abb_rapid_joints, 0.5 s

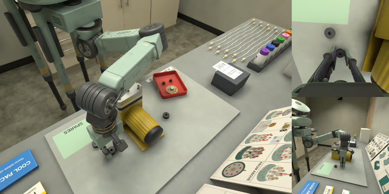R joints -11 111 86 92 69 93 -71, 644 -321 33, 0 0 -100, 20 98 0, 24. Torso joints 598. Base. Camera 879 -473 574, -38 56 -74, 81 58 2
MoveAbsJ [-10.9,110.9,86.0,91.7,69.0,93.4,-70.8], vmax, fine, tool0;
g_MoveTo 23.5;
Set_torso [597.5];
Set_base [0.0,0.0,0.0];

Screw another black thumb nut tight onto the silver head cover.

MoveAbsJ [-10.8,117.5,80.1,84.8,62.9,101.3,-101.8], vmax, fine, tool0;
g_MoveTo 15.7;
Set_base [-0.1,0.1,0.0];
